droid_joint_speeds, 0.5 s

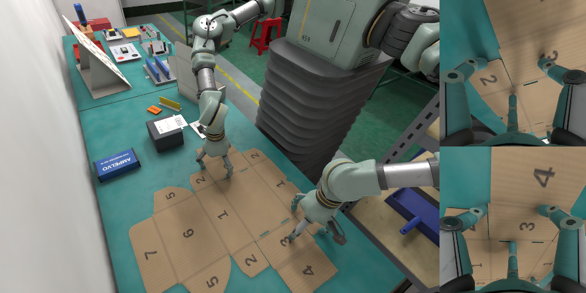R joints 80 1 -115 69 -106 75 70, 493 33 19, -9 2 -100, -91 40 9, 95, tips 0 -56 147, 48 28 147, -48 28 147. L joints 86 64 -125 111 -125 58 50, 400 358 20, 8 -7 -99, 98 19 6, 95, tips 0 56 147, 49 -28 146, -48 -27 146. Torso joints 410. Base. Camera 782 461 655, -39 -57 -72, -84 54 3

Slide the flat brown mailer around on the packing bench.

[-0.01, -0.01, 0.00, -0.01, 0.00, 0.00, 0.00, 0.41, 0.000, 0.017, -0.001, -0.012, -0.008, 0.000, 0.015, -0.008, 0.000, -0.01, -0.01, 0.00, 0.00, -0.01, 0.00, 0.01, 0.41, 0.000, -0.015, 0.000, -0.014, 0.015, 0.000, 0.017, 0.008, 0.000, 0.000, 0.000, 0.000, 0.000]
